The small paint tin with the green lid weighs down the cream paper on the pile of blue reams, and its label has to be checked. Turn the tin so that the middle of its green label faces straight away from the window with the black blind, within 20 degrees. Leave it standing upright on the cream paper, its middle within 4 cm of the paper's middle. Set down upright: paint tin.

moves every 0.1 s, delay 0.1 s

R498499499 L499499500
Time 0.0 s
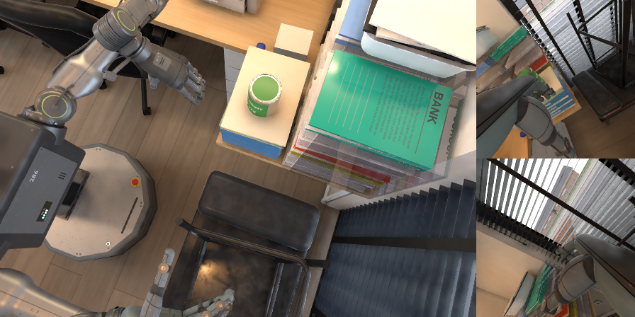C577 R482666230558491581582508443114t518487647i525624648m505625649r485625645l467623622e414750180 L455725350500600500406500534114t518513647i525376648m505376649r485375645l467377622e430723427

L505494499497499499500
L516487497492497498500
L531478496487494498500
L545472496483491497500
L556472497481489497500
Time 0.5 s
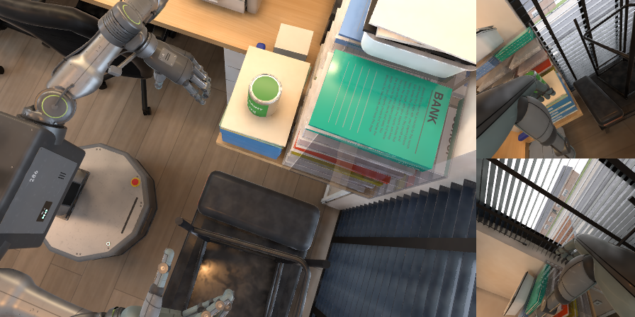C577 R481666230558491581582508443114t518487647i525624648m505625649r485625645l467623622e414750180 L462721349502600491405504530114t518513647i525376648m505376649r485375645l467377622e429723427

L564474499482488497500
L568480501485488498500
L571486502488487499500
L571492503491487500500
L570496505494487501500
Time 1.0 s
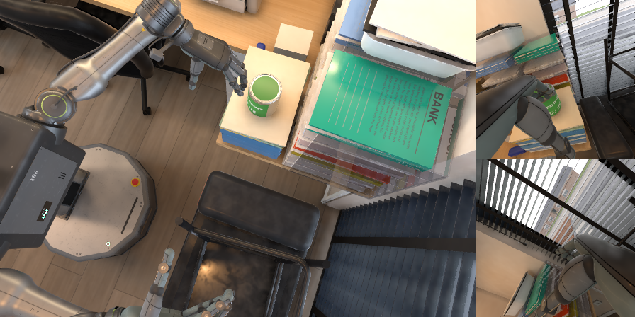C577 R482666230558491581582508443114t518487647i525624648m505625649r485625645l467623622e414750180 L489712348507595469401511512114t518513647i525376648m505375649r485375645l467377622e439730418

L565498505497488502500
L558499505499488502500
L550498503500489502500
L541497501501490502500
R498499500 L529497500
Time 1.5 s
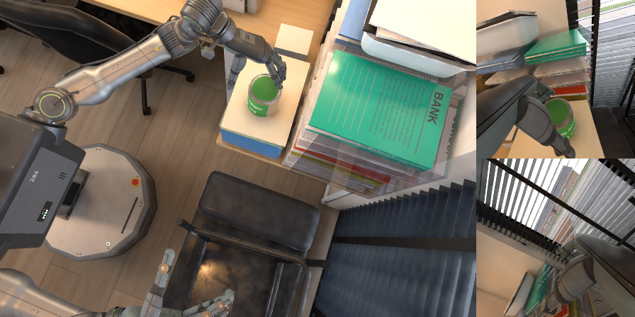C577 R482666229558491581582508443114t518487647i525624648m505625649r485625645l467623622e414750180 L514711350508594466400507496114t518513647i525376648m505375649r485375645l467377622e453735401

L516498499502496501500
hold
hold
hold
hold
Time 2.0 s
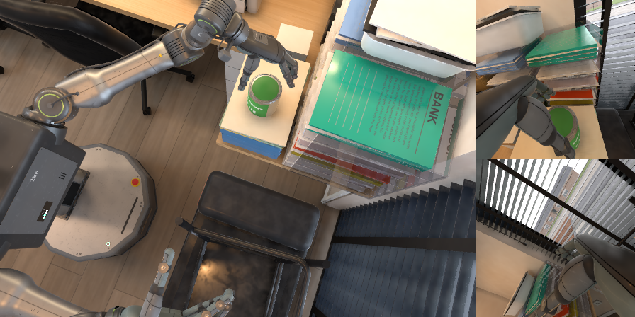C577 R482666230558491581582508443114t518487647i525624648m505625649r485625645l467623622e414750180 L520711350508594468400505492114t518513647i525376648m505375649r485375645l467377622e457734394

hold
hold
L497498499
L497497499
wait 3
L498500500
